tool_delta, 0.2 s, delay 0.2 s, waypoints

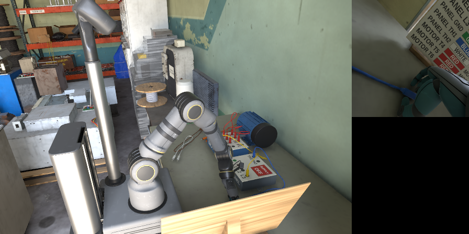R 193 763 777, 0 100 0, 9 0 -100, 18, tips 14 18 91, 14 61 92, 6 36 62. Base. Camera 764, -2 41 91, 100 6 0

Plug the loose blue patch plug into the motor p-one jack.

R549486459508513480501t500500500i500500500m500500500 B500499500
